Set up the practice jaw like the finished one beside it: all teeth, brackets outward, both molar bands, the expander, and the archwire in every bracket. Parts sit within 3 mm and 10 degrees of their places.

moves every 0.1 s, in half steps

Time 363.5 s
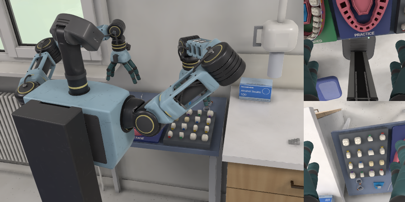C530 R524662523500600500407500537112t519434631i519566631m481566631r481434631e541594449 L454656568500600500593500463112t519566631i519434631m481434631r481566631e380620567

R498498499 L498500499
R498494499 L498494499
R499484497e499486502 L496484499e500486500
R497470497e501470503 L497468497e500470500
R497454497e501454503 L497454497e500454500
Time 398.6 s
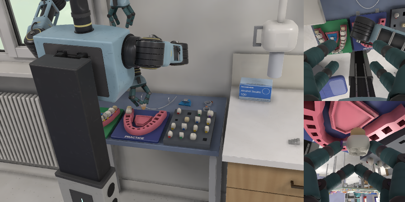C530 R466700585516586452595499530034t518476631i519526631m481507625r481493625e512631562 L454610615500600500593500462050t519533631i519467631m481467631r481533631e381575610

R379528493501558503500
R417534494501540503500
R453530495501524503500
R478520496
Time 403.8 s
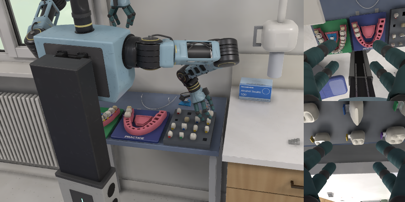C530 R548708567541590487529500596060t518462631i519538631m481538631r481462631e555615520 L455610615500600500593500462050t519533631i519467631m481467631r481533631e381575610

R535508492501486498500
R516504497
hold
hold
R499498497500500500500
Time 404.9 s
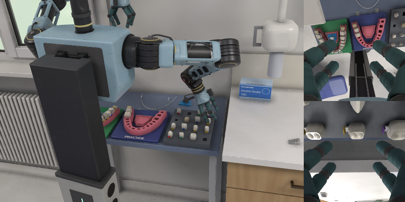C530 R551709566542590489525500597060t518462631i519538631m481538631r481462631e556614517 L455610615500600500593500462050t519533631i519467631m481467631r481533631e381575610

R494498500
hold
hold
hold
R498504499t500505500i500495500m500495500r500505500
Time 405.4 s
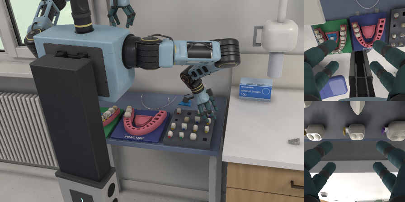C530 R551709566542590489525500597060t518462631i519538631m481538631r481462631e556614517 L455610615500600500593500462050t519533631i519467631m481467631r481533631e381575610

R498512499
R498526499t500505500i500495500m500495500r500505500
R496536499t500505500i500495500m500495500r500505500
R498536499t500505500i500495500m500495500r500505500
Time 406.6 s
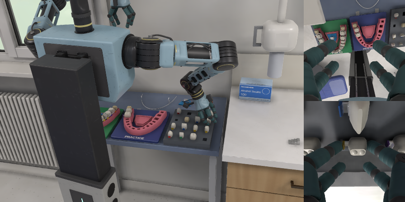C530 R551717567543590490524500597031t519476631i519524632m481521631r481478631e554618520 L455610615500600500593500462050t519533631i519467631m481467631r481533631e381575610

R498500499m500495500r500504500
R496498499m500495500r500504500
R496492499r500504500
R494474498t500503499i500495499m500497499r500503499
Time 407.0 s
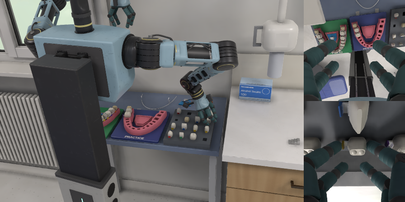C530 R551716567543590490524500597033t518476631i519524631m481516631r481483631e554618520 L455610615500600500593500462050t519533631i519467631m481467631r481533631e381575610

R492448499500502500500t500508498i500486496m500490496r500510497
R476422502500508500500t500513496i500479493m500483493r500516493
R449400504500518500500t500514495i500478491m500483492r500517492
R414404508500530500500t500516495i500478491m500487494r500513494
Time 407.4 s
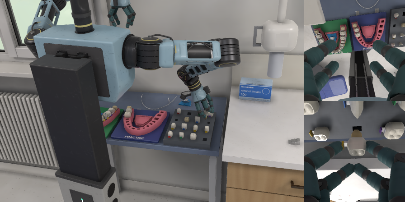C530 R546704567542590488530499595028t518477630i519522631m481505627r481493627e556614518 L455610615500600500593500462050t519533631i519467631m481467631r481533631e381575610

R378424512498542499500i500477491m500491496
R349454514498550499500e465510598
R332476516498556499500
R323490517498560499500
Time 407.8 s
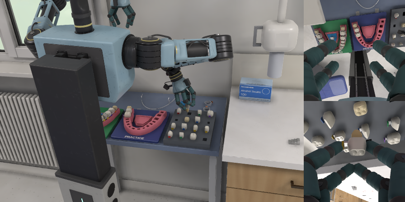C530 R522696570537590476555499583028t518478630i519522631m481505627r481493627e552614530 L455610615500600500593500462050t519533631i519467631m481467631r481533631e381576610

R318496517498562499500
R316498516500562500500
R315498516500562500500
R315498516499562502500
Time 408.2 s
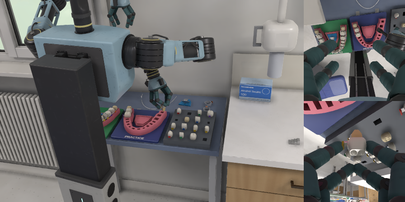C530 R493696573527590465580499560028t518478630i519522631m481505627r481493627e539622547 L455610615500600500593500462050t519533631i519467631m481467631r481533631e381576610

R314500517501562503500
R316504516501560503500
R323512517501558503500
R343530514499552502500
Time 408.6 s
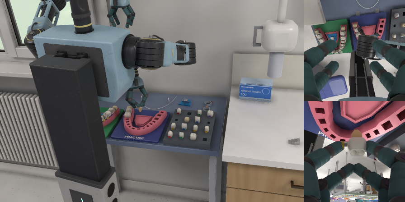C530 R464697576514590458595499530028t518478630i519522631m481505627r481493627e521629558 L454610615500600500593500462050t519533631i519467631m481467631r481533631e381576610

R372552510500544500500
R410558507502532501500
R445546503
R474528501
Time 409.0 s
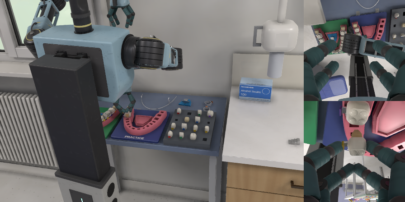C530 R450705577507589456599499515028t518478630i519522631m481505627r481493627e508635561 L454610615500600500593500462050t519533631i519467631m481467631r481533631e381576610

R490514498
hold
hold
hold
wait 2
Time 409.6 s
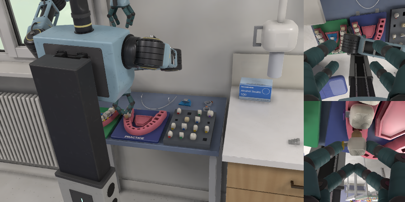C530 R449706578506590456599500513028t518478630i519522631m481505627r481493627e507636561 L454610615500600500593500462050t519533631i519467631m481467631r481533631e381576610

hold
R503500497
hold
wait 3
R499502497503502499500
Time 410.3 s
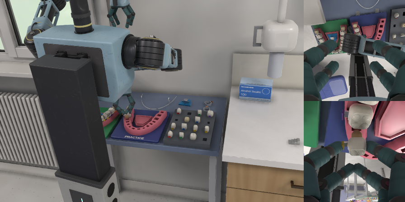C530 R449707577506590457599500513028t518478630i519522631m481505627r481493627e507636561 L454610615500600500593500462050t519533631i519467631m481467631r481533631e381576610

R499506497
R500514496
R500522496503500499500
R501530498
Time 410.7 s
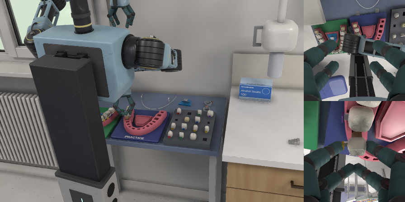C530 R449709577506590457599499513028t518478630i519522631m481505627r481493627e507637561 L454610615500600500593500462050t519533631i519467631m481467631r481533631e381576610

R501532498
R501526498
R501516498
hold
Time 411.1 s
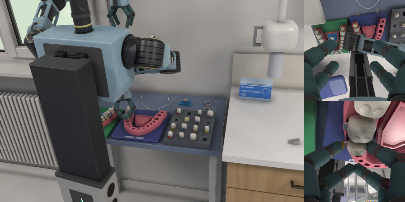C530 R449713577507590458599498513028t518478630i519522631m481505627r481493627e505639560 L454610615500600500593500462050t519533631i519467631m481467631r481533631e381576610

hold
hold
R499500497t500511497i500482494m500494497r500507497
R499502497t500504499i500494498m500498499r500502499
Rt500499500i500501500m500501500r500499500
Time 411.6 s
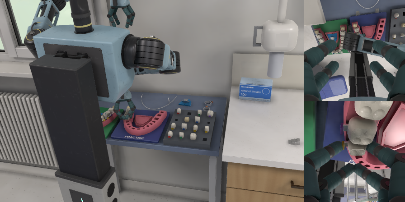C530 R449714577507591458599499513029t518477630i519523631m481506627r481493627e505639560 L454610615500600500593500462050t519533631i519467631m481467631r481533631e381576610

R501496498t500497500i500503500m500503500r500497500
R501480498t500495500i500504500m500505500r500495500
R503464497500498500500t500482500i500516500m500526503r500476503
R515450493498490499500m500528504r500474504
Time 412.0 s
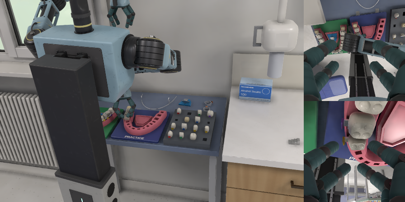C530 R449710577507591458599499513048t518467631i519531631m481518629r481481629e506638561 L454610615500600500593500462050t519533631i519467631m481467631r481533631e381576610

R537448486496480499500t500491500i500511500m500525503r500477503
R571458477493462497500r500487501
R604476467488442498500m500507500r500493500
R633490458485422494500
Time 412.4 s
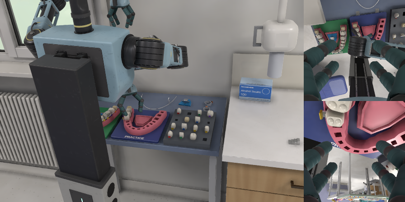C530 R461704574518589458593498536061t518462631i519538631m481536631r481464631e513633560 L454610615500600500593500462050t519533631i519467631m481467631r481533631e381576610

R655496452484410492500
R665504449483404489500
R667510448484402485500
R658516450487406484500
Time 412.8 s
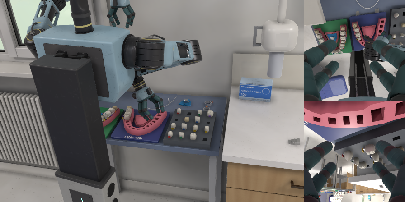C530 R488705566543584468562498579061t518462631i519538631m481537631r481463631e526627556 L454610615500600500593500462050t519533631i519467631m481467631r481533631e381576610

R642518453489414485500
R610518463490432488500
R579516472493450491500
R547512483496470494500
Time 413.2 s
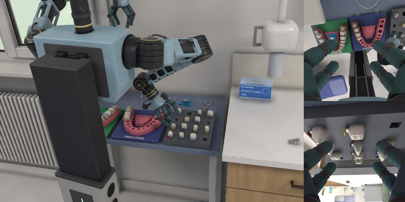C530 R506708561558580483529500596061t518462631i519538631m481537631r481463631e535622551 L455610615500600500593500462050t519533631i519467631m481467631r481533631e381576610

hold
hold
hold
hold
R499504497501500498500t500505500i500495500m500495500r500505500
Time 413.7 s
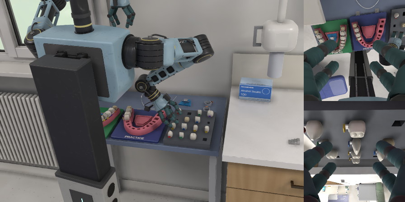C530 R508709560559579485525500597061t518462631i519538631m481537631r481463631e536622550 L455610615500600500593500462050t519533631i519467631m481467631r481533631e381576610

R499512497
R500526500501500498500t500505500m500495500r500505500
R500538500501500498500t500505500i500495500m500495500r500505500
R498538499t500505500i500495500m500495500r500505500
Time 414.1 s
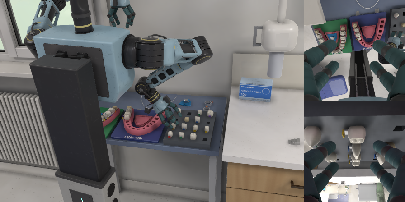C530 R508712560560579485525500597050t518467631i519534631m481533631r481467631e534624551 L455610615500600500593500462050t519533631i519467631m481467631r481533631e381576610

R499528497t500505500i500495500m500495500r500505500
R499516497t500505500i500495500m500495500r500505500
Rt500504500i500495499m500495500r500505500
Rt500504500i500494499m500495500r500505500
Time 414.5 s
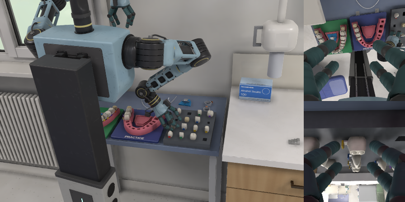C530 R508716560560578485525499597039t518473631i519528631m481527631r481473631e533626551 L455610615500600500593500462050t519533631i519467631m481467631r481533631e381576610

Rt500504500i500495500m500495500r500505500
Rt500504500i500495500m500495500r500505500
Rt500504500i500496500m500495500r500505500
Rt500499500i500501500m500495500r500505500
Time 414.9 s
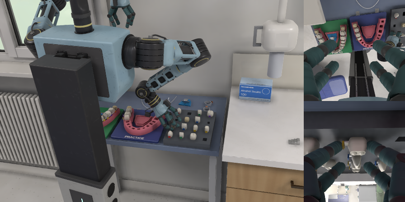C530 R508716560560579485525499597031t518477631i519524631m481522631r481478631e533626551 L455610615500600500593500462050t519533631i519467631m481467631r481533631e381576610

Ri500501500m500495500r500505500
Rm500495500r500505500
R499494497t500503499i500495499m500497499r500503499
R496476499t500509498i500486496m500490496r500510496
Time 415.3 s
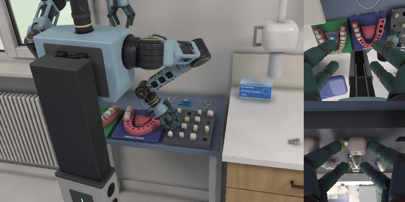C530 R508716560560579485525499597033t518476631i519525631m481516631r481484631e533626551 L455610615500600500593500462050t519533631i519467631m481467631r481533631e381576610

R494448500500504500500t500504500i500495500m500499500r500501500
R477430504500512500500t500503500i500494499m500496499r500504499
R452422510500526500500t500508498i500487496m500491497r500509497
R416436518500546500500t500513495i500478491m500483492r500517492
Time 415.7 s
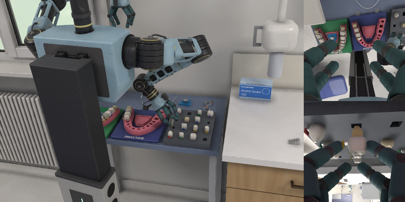C530 R505706561559579482530499595030t518477631i519523631m481511629r481489629e534622552 L455610615500600500593500462050t519533631i519467631m481467631r481533631e381576610

R381458526498564499500i500479492e428514550
R353480532498580499500t500515495i500478492m500488495r500512495e401522559
R335492536500588500500t500514496e386520559
R326496535500592500500e386526547
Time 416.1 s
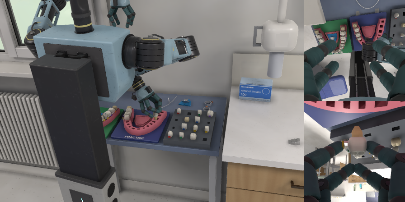C530 R484701566547578460565499576028t518478630i519522631m481506627r481494627e521625561 L455610615500600500593500462050t519533631i519467631m481467631r481533631e381575610

R326500535502592501500
R345506531502584501500
R372516527502570501500
R408522517501552503500
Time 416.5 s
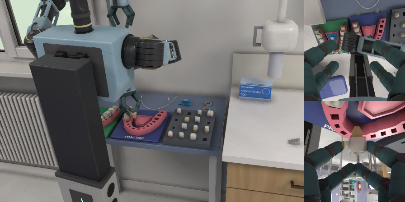C530 R457702571524578443593499537028t518478630i519522631m481506628r481494628e504630565 L454610615500600500593500462050t519533631i519467631m481467631r481533631e381576610

R443524510501532503500
R471520504
hold
hold
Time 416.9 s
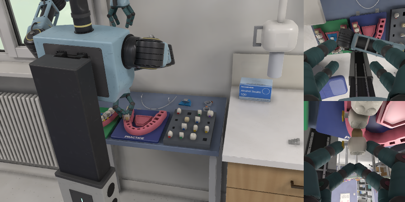C530 R450706573516578440597499524028t518478630i519522631m481506628r481494628e499633565 L454610615500600500593500462050t519533631i519467631m481467631r481533631e381576610

hold
hold
R501502496501502498500
R501506496499504497500
R501514496
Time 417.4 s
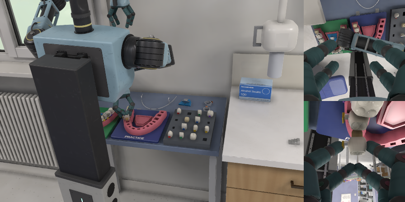C530 R450706573515578440597499523028t518478630i519522631m481506628r481494628e499633565 L454610615500600500593500462050t519533631i519467631m481467631r481533631e381576610

R501524496499502497500
R501530496
R501532496
R501526498
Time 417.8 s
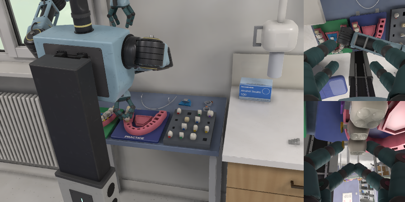C530 R450711573516578439597498522028t518478630i519522631m481506628r481494628e496636564 L454610615500600500593500462050t519533631i519467631m481467631r481533631e381576610

R501518498
hold
hold
hold
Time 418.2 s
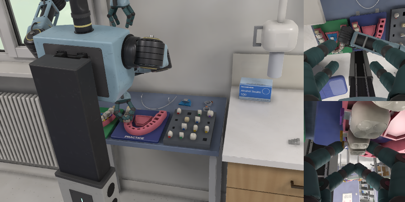C530 R450713573516578439597498522028t518478630i519522631m481506628r481494628e495637563 L454610615500600500593500462050t519533631i519467631m481467631r481533631e381576610

hold
R501500498t500507498i500489497m500494497r500506497
Rt500499500i500499500m500499500r500499500
Rt500498500i500502500m500502500r500498500
R501496498t500496500i500504500m500504500r500496500
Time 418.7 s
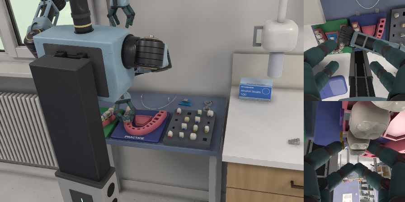C530 R450713573516578439597498522032t518476631i519524631m481507628r481492628e495637563 L454610615500600500593500462050t519533631i519467631m481467631r481533631e381576610

R501482498t500490500i500510499m500517501r500484501
R503464499500498500500t500484500i500516499m500526502r500475502
R516450502502492501500t500490500i500510500m500524502r500476502
R536446507504484501500t500496500i500505500
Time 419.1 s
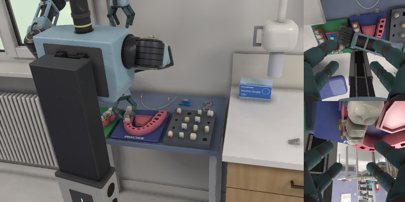C530 R451707573517578440597498525058t518463631i519536631m481530630r481470630e498634564 L454610615500600500593500462050t519533631i519467631m481467631r481533631e381576610

R572458514506468502500m500509501r500491501
R606476525507450503500
R637490533511436506500
R658498540512426509500
